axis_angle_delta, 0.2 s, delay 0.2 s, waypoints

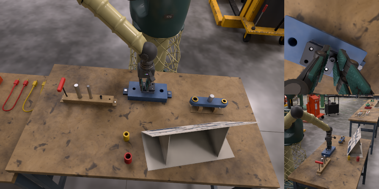R 630 -205 951, 0 0 -100, -4 -100 0, 19. Camera 1292 -349 1744, -60 12 -79, 13 99 6

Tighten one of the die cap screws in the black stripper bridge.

position: 0.0 -0.1 -0.1; rotation: 0.00 0.00 1.00 48.2
